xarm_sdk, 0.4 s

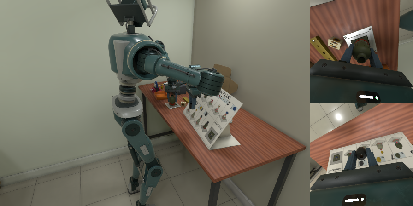R 307 -207 165, 1 0 -100, 14 99 0, 30. L 323 121 49, 1 -1 -100, -87 49 -1, 45. Base. Camera -174 -1050 674, 26 85 -46, 95 -31 -3
right.set_servo_cartesian([307.5, -206.8, 165.2, -180.0, 0.5, 171.9])
right.set_gripper_position(228)
left.set_servo_cartesian([322.6, 121.4, 49.3, -179.2, 0.0, -119.4])
left.set_gripper_position(351)
base.move(0.0, 0.0, 0.0)

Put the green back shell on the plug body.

right.set_servo_cartesian([307.7, -207.0, 165.5, -180.0, 0.4, 171.9])
right.set_gripper_position(160)
left.set_servo_cartesian([322.3, 119.0, 47.2, -179.1, 0.3, -170.6])
left.set_gripper_position(286)
base.move(0.0, -0.1, 0.0)
